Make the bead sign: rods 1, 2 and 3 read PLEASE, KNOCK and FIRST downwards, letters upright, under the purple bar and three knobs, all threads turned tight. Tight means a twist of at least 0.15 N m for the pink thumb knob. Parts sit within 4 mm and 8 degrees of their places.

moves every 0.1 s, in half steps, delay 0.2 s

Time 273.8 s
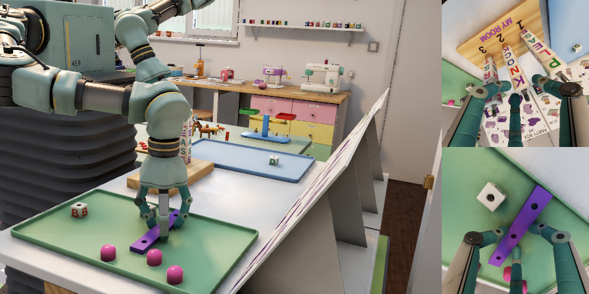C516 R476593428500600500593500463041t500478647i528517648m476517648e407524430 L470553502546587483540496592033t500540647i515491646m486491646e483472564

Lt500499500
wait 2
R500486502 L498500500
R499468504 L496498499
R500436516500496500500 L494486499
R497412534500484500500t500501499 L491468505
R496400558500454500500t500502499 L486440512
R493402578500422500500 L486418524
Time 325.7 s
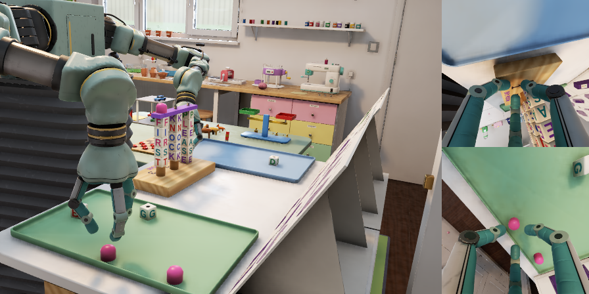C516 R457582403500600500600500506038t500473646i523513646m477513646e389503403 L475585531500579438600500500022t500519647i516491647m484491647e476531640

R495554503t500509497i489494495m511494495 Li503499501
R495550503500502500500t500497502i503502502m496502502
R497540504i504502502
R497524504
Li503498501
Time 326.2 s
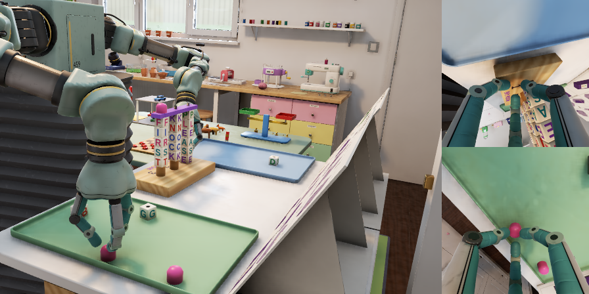C516 R456589403500600500600500505019t500481644i514508643m485509643e390505403 L475585531500579439600500500022t500519647i516491647m484491647e476531640

hold
hold
hold
Rt500505500i497498501m503498501
hold
Rt500505500i496498500m504498500
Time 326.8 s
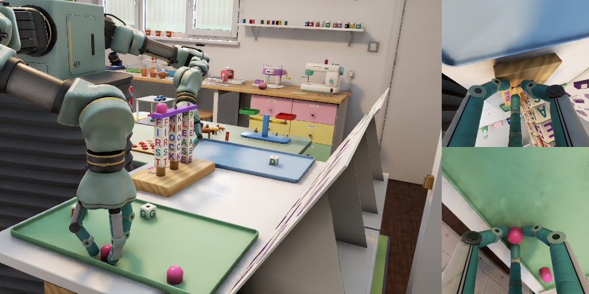C516 R456593403500600500600500505031t500476647i520512646m479512646e391506403 L475585531500579438600500500022t500519647i517490647m484491647e476531640

Rt500502499i496498498m503498498
Rt500506497i491495496m509495496
Rt500510495i487492493m512493493
Rm512493494
Ri487492493
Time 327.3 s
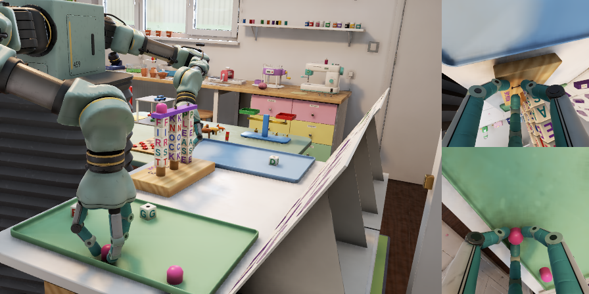C516 R456593403500600500600500505023t500481646i517510646m483510646e391506403 L475585531500579438600500500022t500519647i516490647m484491647e476531640

Ri487493494
Li503500502
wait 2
R499484504
R499464506500498500500 Li503499501
R501434522500492500500e490480501
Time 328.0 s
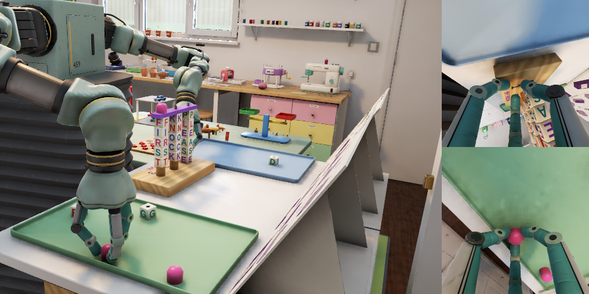C516 R456592403500600500600500505022t500482646i517509646m483509646e391506403 L475585532500579438600500500022t500519647i516490647m484491647e476531640

R504414541500480500500e488470500 Li503499500
R509410566500448500500e496474499
R511416580500414500500e504476503
R512428587498388502500e510484501
R510438584498374502500e516488502
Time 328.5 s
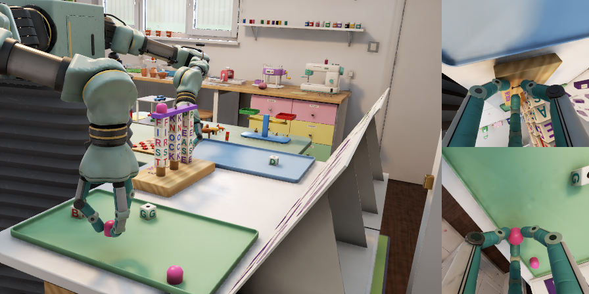C516 R456583406501600500599499510022t500482646i517509646m483509646e389502403 L475585531500579439600500500022t500519647i516490647m484491647e476531640

R511444580500368502500e521486505
R511446578500366502500t500511495i486491492m514494494 Li503500501
R511448578500364500500t500512494i484490491m515493492
R511446578500364500500t500514493i482489489m517491491
R511446578500364500500
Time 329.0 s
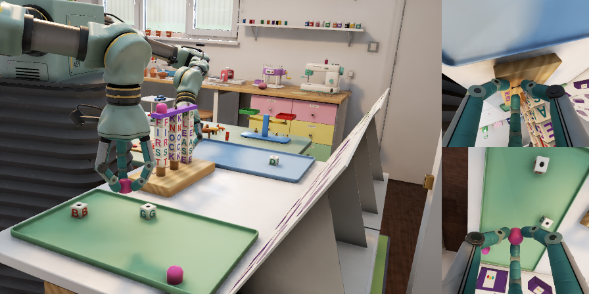C516 R459568423500600499557500582022t500482646i517509646m483509646e393498404 L475585531500579438600500500022t500519647i516490646m484491647e476531640

R509446578500364502500t500513494
R509446578500364502500i482490490
R511446578500364502500
R511448578500366500500 Li503499502
R511448578500366500500e538482514
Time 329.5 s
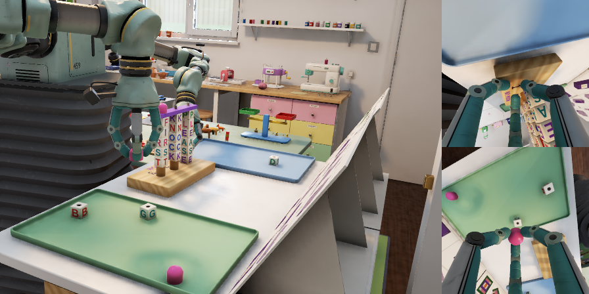C516 R461557438500600499468501595021t500482646i517509646m484510646e401494406 L475585531500579438600500500022t500519647i517491646m484491647e476531640

R511448578500366500500e540480516
R511446578500364502500
R511450580500364502500
R511452580500364502500
R510456582500364500500 Li502499501
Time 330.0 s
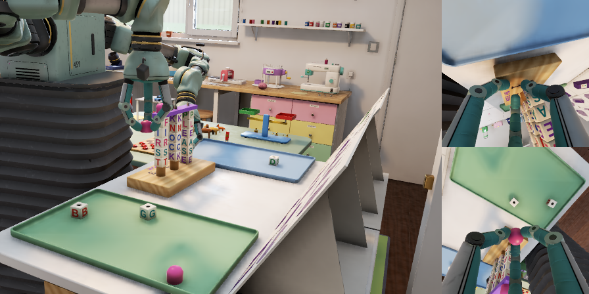C516 R464547453500600499405501532021t500482646i517509646m484510646e411489410 L475585531500579438600500500022t500519647i517490647m484491647e476531640

R512460587500364500500
R512466589500366500500 Li503499500
R513472591500366500500
R513478591500366502500
R513484593500364502500
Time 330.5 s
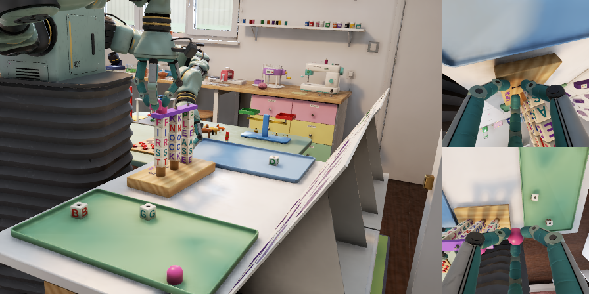C516 R466538467500600499413500451021t500482646i517509646m484510646e424487417 L475585532500579439600500500022t500519647i516490647m484491647e476531640

R513490595500364502500i482491490m516490491 Li503500501
R514494599502368500500
R515498609502382500500
R517500618502400500500
R514508603500434500500
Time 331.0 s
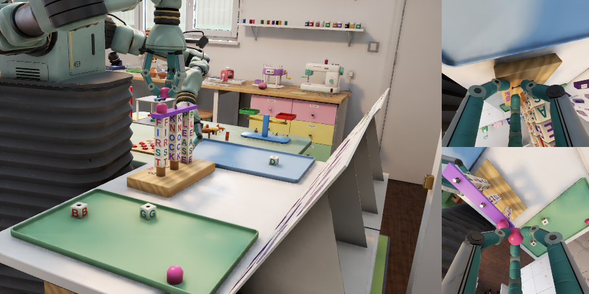C516 R469535485500600499486499401021t500482646i517509646m483509646e439490428 L475585531500579438600500500022t500519647i516490646m484491647e476531639

R511514578500464500500
R504514545
R501510522 Li503499502
hold
hold
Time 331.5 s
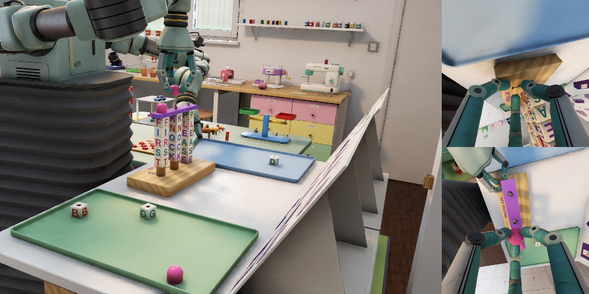C516 R472536504500600499540500408021t500482646i516509646m483509646e452494442 L475585532500579438600500500022t500519647i516491646m484491647e476531639

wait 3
R498502502
hold
Li503499501
R500502502
hold
hold
R501514504
R503528507
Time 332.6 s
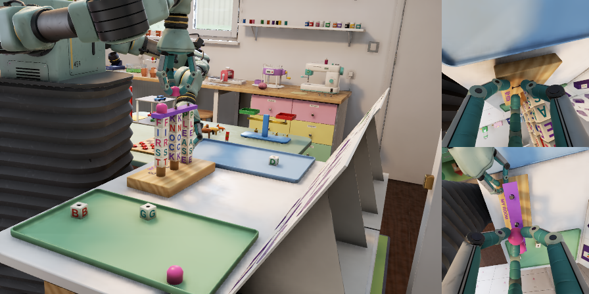C516 R472536505500600500540500408021t500482646i516509646m483509646e453494443 L475585531500579439600500500022t500519647i516491647m484491647e476531639

R503540507 Li503499500
R501540504
R499534504
R499526504500502500500
R499516504500512500500 Li503499501
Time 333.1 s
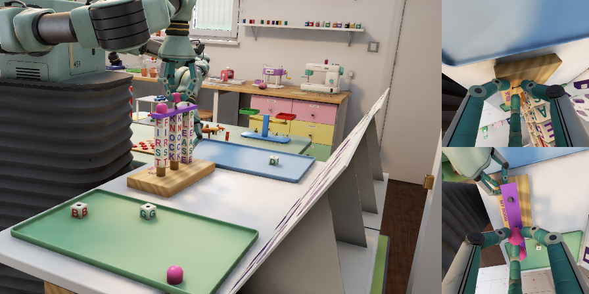C516 R472540505500600500540500408021t500482646i516509646m483509646e453499443 L475585531500579439600500500022t500519647i516491646m484491647e476531639

R500510502500524500500
R500506502500536500500t500511495i485492492m514493493
R499504504500544498500t500512494i483491491m516491492 Li502499502
R499504504500548500500t500513494i482490490m517491491
R500504502500548500500m517490491
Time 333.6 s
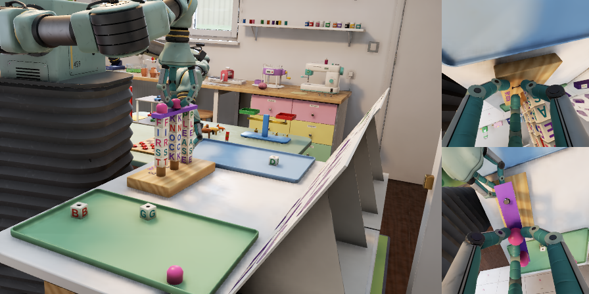C516 R473544505500600500531500405021t500483645i516509646m483510646e453500443 L475585531500579439600500500022t500519647i517491646m484491647e476531639

R500504502500536500500
hold
hold
hold
Li503498501
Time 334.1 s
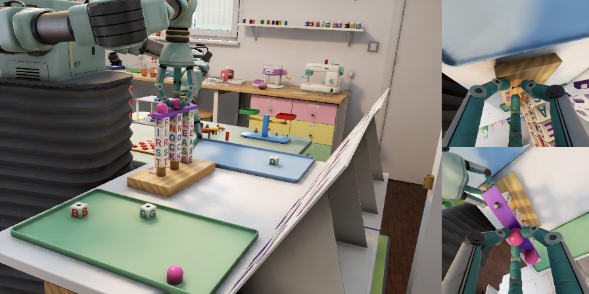C516 R473544505500600500504500400021t500483645i517509646m484510646e452497442 L475585532500579439600500500022t500519647i516491647m484491647e476531639

hold
R499504504500508500500i481491490
R499504504500544500500
R499504504500588500500
R500504502500624500500
R500504502500642500500
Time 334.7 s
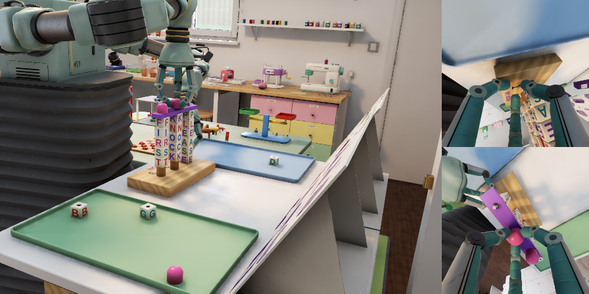C516 R473544505500600500497500400021t500483645i517509646m484510646e452496442 L475585531500579439600500500022t500519647i516491647m484491647e476531639

R500504502500648500500
R500504502500650500500
R500504502500650500500
R500504500500650500500
R500504500498650500500
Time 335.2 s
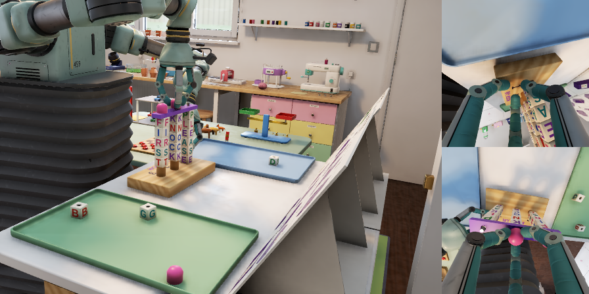C516 R473545505500600500420500440021t500483645i517509646m484510646e450486442 L475585531500579439600500500022t500519647i516490647m484491647e476531639

R498504502498650500500 Li503498500
R498504502498650500500i481492490m516489491
R498504502500650498500
R498504502500650498500
R498504502500650498500
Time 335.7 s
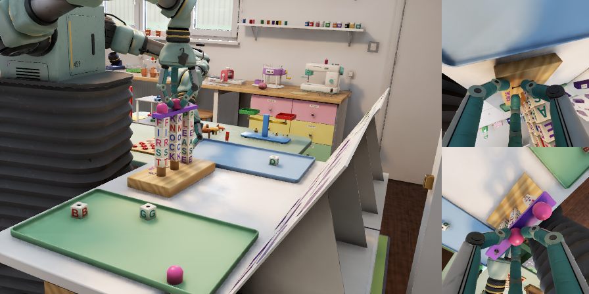C516 R473545505500600500407500536021t500483645i517509646m484510646e447474444 L475585531500579438600500500022t500519647i517490646m484491647e476531639

R498504502500650500500 Li502499502
R498504502500650500500
R498502502500650500500
R498502502500650500500
R497502504500652500500e477452519 Li502500501
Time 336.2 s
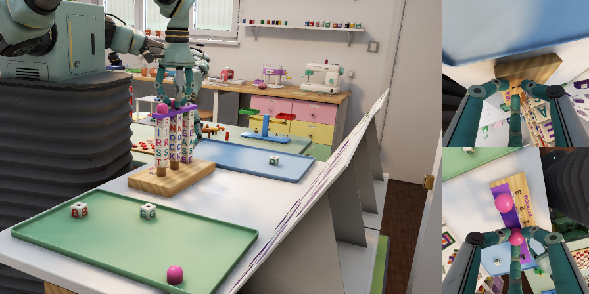C516 R473545505501600500471500596021t500483645i516510646m483510646e444462448 L475585531500579438600500500022t500519647i517490646m484491647e476531639

R497504504500650500500e483472508
R497502504500650500500e486484500
R497502504500650500500e489494492
R497502504500650498500e492500487
R497502504500650498500e494506483
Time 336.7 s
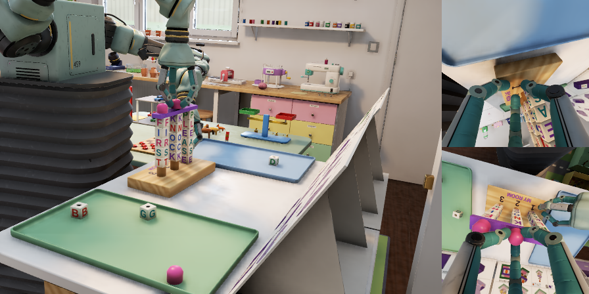C516 R473545505500600500566500575021t500483645i516510646m483510646e441454454 L475585532500579438600500500022t500519647i516490647m484491647e476531639

R497502504500648498500e494504485
R499502504500650500500e494504487 Li503500501
R499502504500650500500e494504487
R499502504500650500500
R499502504500648498500
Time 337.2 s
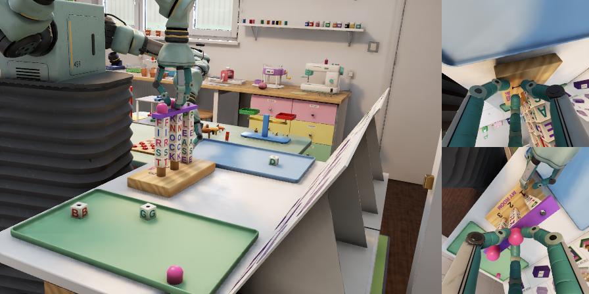C516 R472545505501600500599499484021t500483645i516510646m483510646e441453455 L475585531500579438600500500022t500519647i516490647m484491647e476531639

R499502504500642498500e480460527
R499502504500604498500
R499502504500560500500
hold
R499502504500508500500t500510496i484492492m514491493
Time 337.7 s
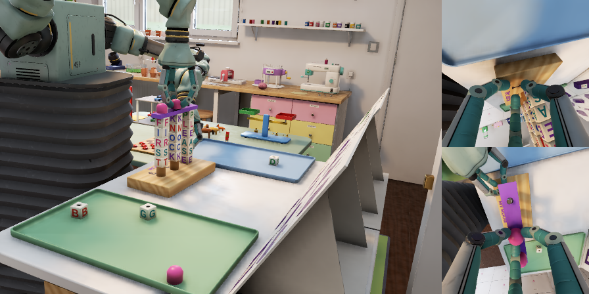C516 R473545505500600500534499406021t500483645i516510646m483510646e439447461 L475585531500579438600500500022t500519647i516491647m484491647e476531639

Rt500508497i487494494m511492495
Rt500509496i486494493m512492494 Li503499500
Rt500507497i489495495m510493495
R498502502500498500500t500503499i496498498m504498498
R498502502500496500500t500499500i501500500m499500500
R498502500500494500500t500498500i502501500m498501500
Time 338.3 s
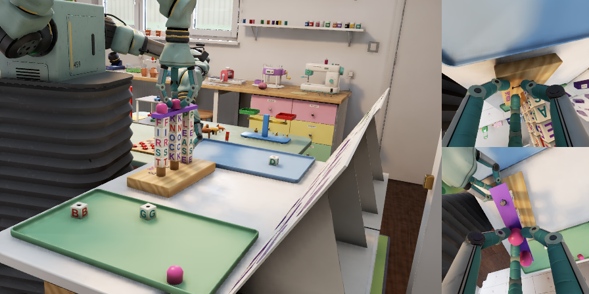C516 R473545505500600500523500403022t500483646i516510646m483510646e439446462 L475585531500579439600500500022t500519647i517491646m484491647e476531639

R500502500500486500500t500497500i502501500m497501500
R500502500500448500500t500496500i503502500m497502500 Li503500502
R500502502500406500500
R498502502500370500500t500497500
R500502502500354500500t500498500i502501500
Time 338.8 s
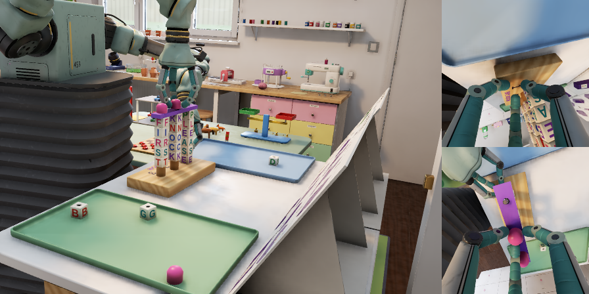C516 R473545505500600500538500407030t500478646i520512646m479512646e439447460 L475585531500579438600500500022t500519647i517491646m484491647e476531639

R500500502500348500500t500498500
R500500502498346500500m499500500
R500500502498346500500 Li502499501
R500502502500346500500t500499500
R500502502500346500500
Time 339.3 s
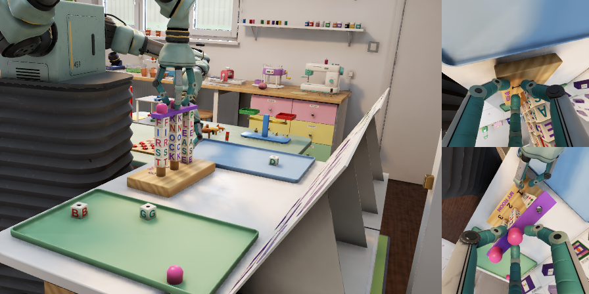C516 R473545505500600500598500480034t500475646i522513646m478512646e443459451 L475585531500579439600500500022t500519647i517491647m484491647e476531639

R500502502500346500500
R498500502500346500500 Li503499501
R498500502498346500500
R497500504498346500500
R499502504498346500500e508572471
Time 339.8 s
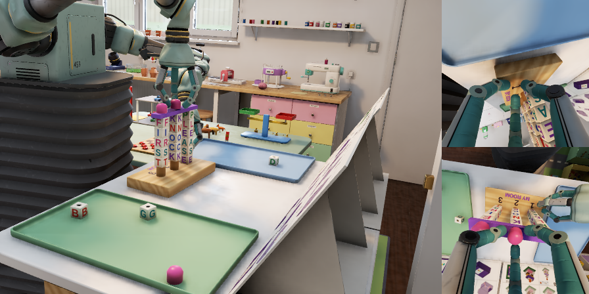C516 R473545505500600500566500575035t500474646i522513646m478512646e446471445 L475585531500579439600500500022t500519647i516491647m484491647e476531639

R499502504500346502500
R500502502500346502500
R500500502500346500500
R498500502500344500500
R497500504498344500500e504570484
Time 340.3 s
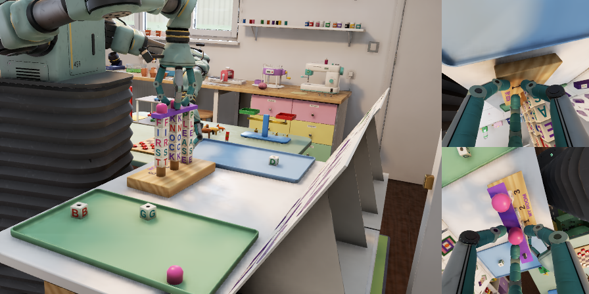C516 R473545505500600500468500595035t500474646i522513646m478512646e449483442 L475585531500579438600500500022t500519647i516491647m484491647e476531639

R497502504498344500500 Li503498501
R499502504498346500500
R499502504500346500500
R500502502500346500500e503570496
R498502502500354500500
